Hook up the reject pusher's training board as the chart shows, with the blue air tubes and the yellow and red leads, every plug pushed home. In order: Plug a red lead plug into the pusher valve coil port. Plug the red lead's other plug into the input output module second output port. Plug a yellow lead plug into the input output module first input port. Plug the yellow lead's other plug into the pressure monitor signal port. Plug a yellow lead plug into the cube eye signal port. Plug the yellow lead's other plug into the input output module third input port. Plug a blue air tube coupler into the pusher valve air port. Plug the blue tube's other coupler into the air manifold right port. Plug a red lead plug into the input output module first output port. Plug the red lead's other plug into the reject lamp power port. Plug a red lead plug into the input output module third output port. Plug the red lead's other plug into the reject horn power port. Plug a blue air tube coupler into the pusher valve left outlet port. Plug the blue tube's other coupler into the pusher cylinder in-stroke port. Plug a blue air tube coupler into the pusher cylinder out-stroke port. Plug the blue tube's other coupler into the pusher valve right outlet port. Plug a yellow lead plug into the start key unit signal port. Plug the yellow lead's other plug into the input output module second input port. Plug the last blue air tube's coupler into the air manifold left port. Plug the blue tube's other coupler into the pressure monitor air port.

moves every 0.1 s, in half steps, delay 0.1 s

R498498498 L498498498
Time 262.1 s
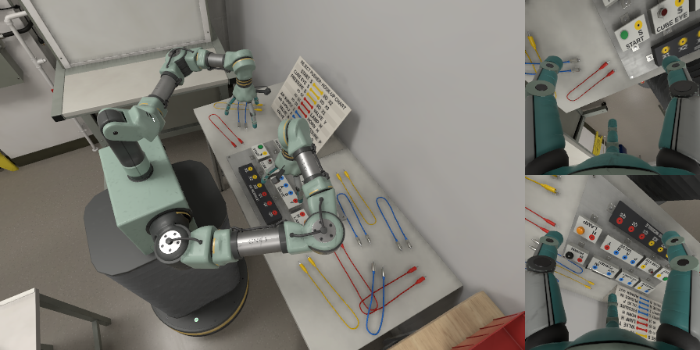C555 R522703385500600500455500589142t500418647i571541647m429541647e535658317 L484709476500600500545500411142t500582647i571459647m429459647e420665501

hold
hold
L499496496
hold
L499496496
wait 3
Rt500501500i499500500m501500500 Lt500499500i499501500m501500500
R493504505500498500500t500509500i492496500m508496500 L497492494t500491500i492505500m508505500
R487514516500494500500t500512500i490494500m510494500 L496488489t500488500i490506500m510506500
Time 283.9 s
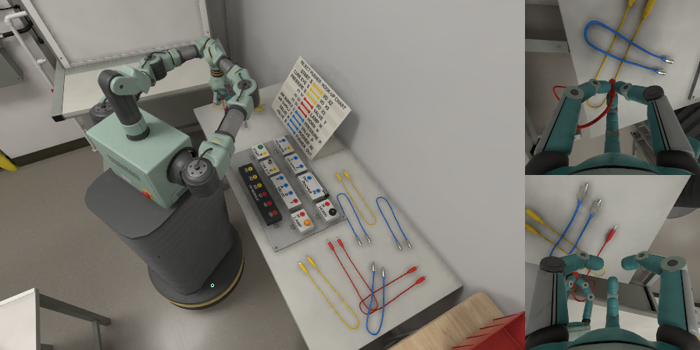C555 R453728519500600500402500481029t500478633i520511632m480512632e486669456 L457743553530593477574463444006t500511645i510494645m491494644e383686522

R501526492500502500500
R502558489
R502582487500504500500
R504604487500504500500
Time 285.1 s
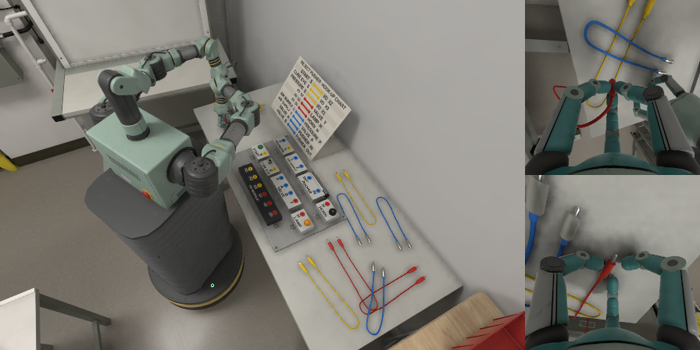C555 R454764516500600500401500484029t500478633i520511632m480512632e487692455 L457743553530593477574463444006t500511645i510494645m491494644e383686522

R499506496
hold
Rt500503500i497498500m503498500
Rt500504500i496498500 Lt501477485i469516474
Rm503498501 Lt501477485
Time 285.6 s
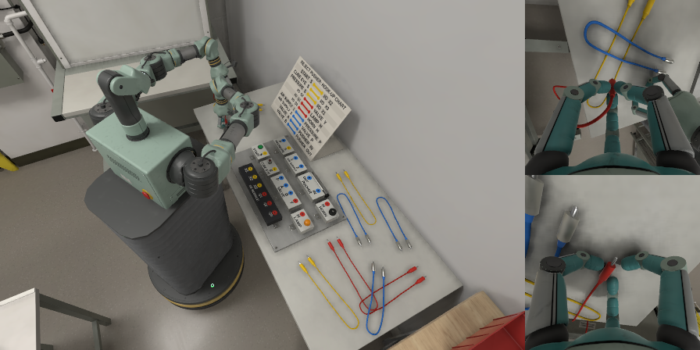C555 R454765516500600500401500484027t500479632i519511632m481511632e486693455 L457743553530593477574463444006t500511645i510494645m491494644e384686522

Rt500503501i496498501m503498501 Lt501477485m526518476
Rt500503501m503498501 Lt501477485i470516474
R501502496t500503501i496498501m504498501 Lt501477485
Rt500499500i496498500m500500501 Lt501477485
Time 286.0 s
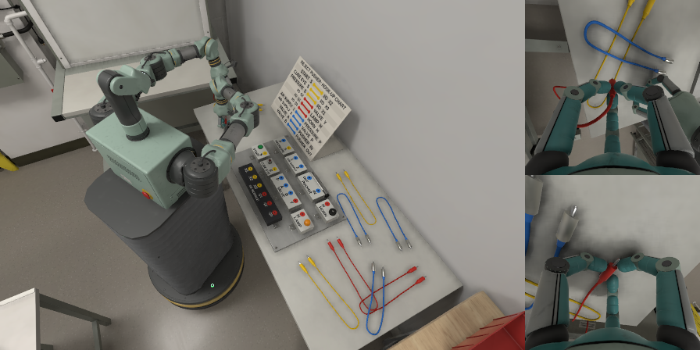C555 R454765516500600500401500484018t500483632i514508632m485509632e486693455 L457743553530593477574463444006t500511645i510494645m491495644e384686522

Ri496498500 Lt501477485
Rt500501499i499499499m502499499 Lt501477485
Rt500505498i496498497m506496497 Lt501477485
Rt500508496i493496494m510494494 Lt501477485
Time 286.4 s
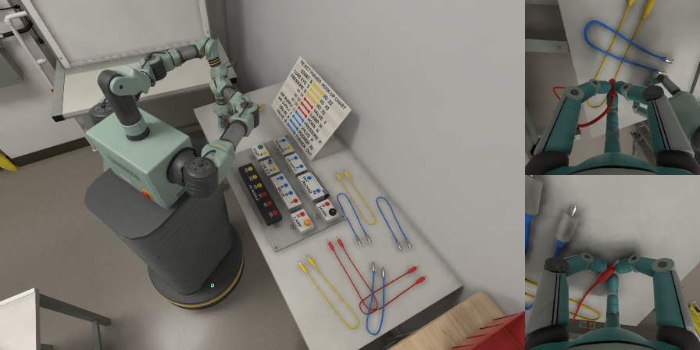C555 R454765516500600500401500484015t500483632i511506632m486508632e486693455 L457743553530593477574463444006t500511645i510494645m491495644e384686522

Rt500508496i492495494m509494494 Lt501477485
Ri493494495 Lt501477485
Ri495494496m504494497 Lt501477485
Lt501477485
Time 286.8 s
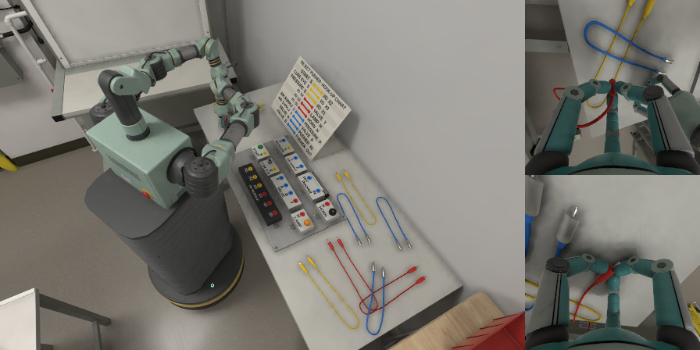C555 R454765516500600500401500484008t500485631i508507630m492507630e486693454 L457743553530593477574463444006t500511645i510494645m491495644e384686522

Lt501477485
Lt501477485
Lt501477485
Ri496493496m503493496 Lt501477485
R499496496 Lt501477485
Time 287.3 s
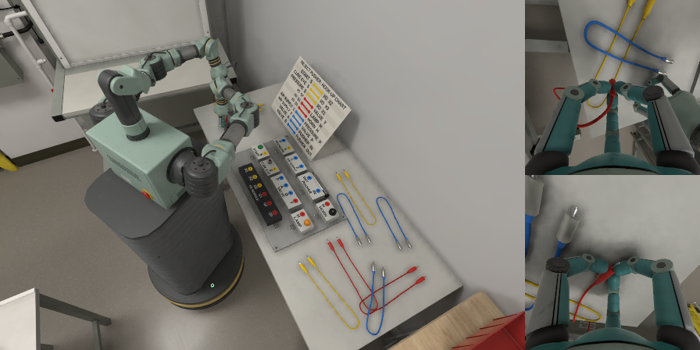C555 R454765516500600500401500484008t500485631i508506630m492507630e486693455 L457743553530593477574463444006t500511645i510494645m491495644e383686522

R499490496 Lt501477485
R499482496 Lt501477485
R499474496i498494498m502494498 Lt501477485
R501462496t500506497i499495499m500495499 L499492494t501477485
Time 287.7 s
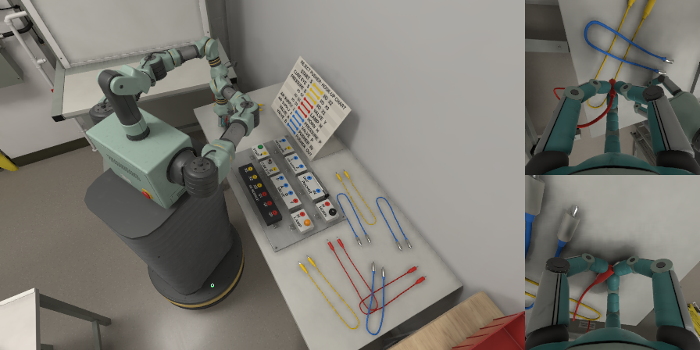C555 R454764516500600500401500483009t500484632i508506630m491506630e486692455 L457743553530593477574463444006t500511645i510494645m491495644e383686522

R501452496 L499482494t501477485
R501436494t500507496i499495498 L497456492498494502500t501477485
R498424490 L494422491497482507500t501477485e500468502
R499416482 L487398486492466512500t501477485e492454503
